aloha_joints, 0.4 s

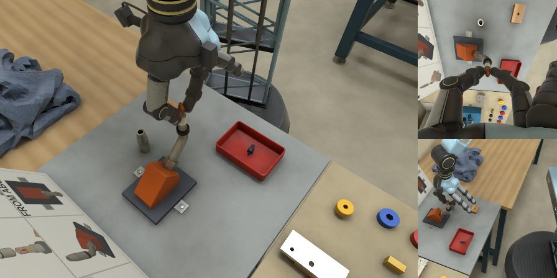R joints 25 38 40 108 -33 47 -128, 687 54 186, 0 -1 -100, -94 33 0, 10, tips 0 -17 176, 30 125 157, 0 16 179, -30 124 157. Torso joints 564. Camera 1002 202 564, -57 -18 -80, -31 95 1
[0.435, 0.662, 0.692, 1.884, -0.583, 0.812, -2.237, 0.06, 0.000, -0.017, 0.176, 0.030, 0.125, 0.157, 0.000, 0.016, 0.179, -0.030, 0.124, 0.157, 0.564]

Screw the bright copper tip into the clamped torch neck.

[0.376, 0.634, 0.611, 1.887, -0.519, 0.785, -1.964, 0.00, 0.000, 0.018, 0.154, 0.030, 0.115, 0.164, 0.000, -0.037, 0.141, -0.030, 0.115, 0.164, 0.564]
